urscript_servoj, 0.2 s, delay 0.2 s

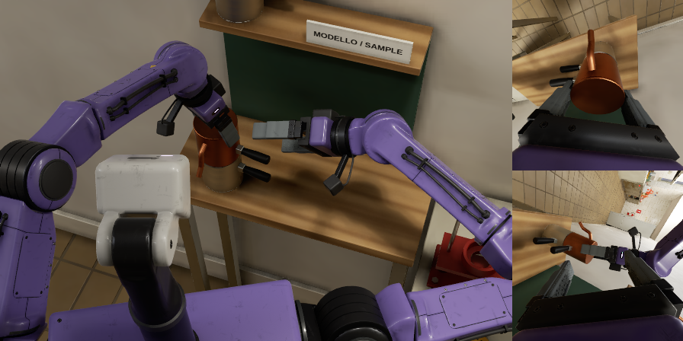R joints 155 94 34 128 -36 -47 32, 463 -193 247, 43 82 -38, -26 51 82, 94. L joints 132 -13 38 64 2 -67 3, 571 -91 174, 14 -21 -97, 82 57 0, 85. Torso joints 752. Base. Camera -336 -101 1277, 58 -4 -81, -13 -99 -5
servoj([2.6998, 1.6398, 0.5912, 2.2402, -0.6351, -0.8172, 0.5624]) # right
rq_move(0) # right
servoj([2.3062, -0.2250, 0.6603, 1.1139, 0.0323, -1.1684, 0.0513]) # left
rq_move(23) # left
set_torso([0.752])
set_base([0.000, 0.000, 0.0000])

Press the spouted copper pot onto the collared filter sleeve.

servoj([2.6995, 1.6336, 0.5879, 2.2359, -0.6289, -0.8132, 0.5552]) # right
servoj([2.2885, -0.2298, 0.6531, 1.1132, 0.0253, -1.1499, 0.0430]) # left
rq_move(50) # left
set_base([0.000, 0.000, -0.0003])
